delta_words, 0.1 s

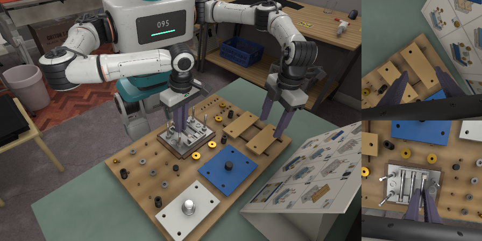R 7 532 522, 0 100 0, -73 0 -68, 11. L 310 515 520, 0 100 0, 27 0 -96, 72. Base. Camera 619, 1 69 72, 100 -1 0

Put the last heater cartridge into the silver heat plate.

R down 3 close 3 L right 0
